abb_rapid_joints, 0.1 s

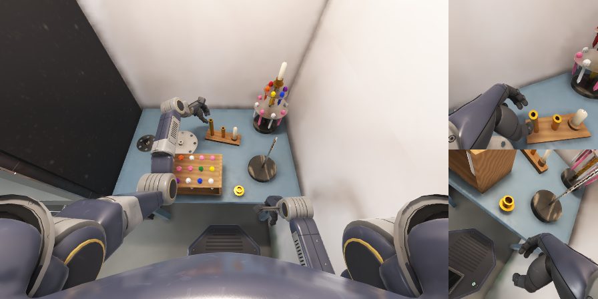R joints -4 -34 1 116 0 -69 4, 213 -190 63, -42 1 -91, 91 0 -42, 41, tips 15 19 124, 24 75 126, 7 74 125, -10 40 66, -22 39 60. L joints -5 38 5 53 21 -53 2, 666 87 160, 1 -44 -90, -100 -1 0, 35, tips 15 -22 124, 23 -72 126, 6 -72 125, -10 -40 66, -21 -39 60. Torso joints 701. Base. Head 0 59. Camera 101 0 786, 52 0 -86, 0 -100 0
T_ROB_R: MoveAbsJ [-4.1,-34.1,1.1,115.6,0.1,-69.3,3.6], vmax, fine, tool0;
T_ROB_R: g_MoveTo 40.5;
T_ROB_R: Set_thumb [15.1,18.9,124.4];
T_ROB_R: Set_index [24.3,74.6,125.7];
T_ROB_R: Set_middle [6.6,74.2,125.4];
T_ROB_R: Set_ring [-9.9,40.1,65.9];
T_ROB_R: Set_little [-21.5,38.8,59.7];
T_ROB_L: MoveAbsJ [-4.9,38.2,5.1,53.3,21.5,-53.3,2.4], vmax, fine, tool0;
T_ROB_L: g_MoveTo 34.6;
T_ROB_L: Set_thumb [15.1,-22.2,124.5];
T_ROB_L: Set_index [23.3,-71.7,125.7];
T_ROB_L: Set_middle [6.1,-72.0,125.3];
T_ROB_L: Set_ring [-10.0,-40.0,66.2];
T_ROB_L: Set_little [-21.4,-39.3,59.7];
Set_torso [700.5];
Set_base [0.0,0.0,0.0];
Set_head [0.0,58.9];

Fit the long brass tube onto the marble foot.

T_ROB_R: g_MoveTo 40.7;
T_ROB_R: Set_thumb [15.2,18.4,124.4];
T_ROB_R: Set_middle [6.6,74.0,125.3];
T_ROB_R: Set_ring [-9.9,40.1,65.4];
T_ROB_R: Set_little [-20.9,38.9,59.1];
T_ROB_L: MoveAbsJ [-5.1,38.2,5.1,53.1,21.4,-53.1,2.5], vmax, fine, tool0;
T_ROB_L: g_MoveTo 30.5;
T_ROB_L: Set_thumb [15.1,-25.2,124.5];
T_ROB_L: Set_index [23.3,-68.7,125.7];
T_ROB_L: Set_middle [6.1,-69.0,125.3];
T_ROB_L: Set_ring [-10.0,-40.1,66.4];
T_ROB_L: Set_little [-21.1,-39.3,59.9];
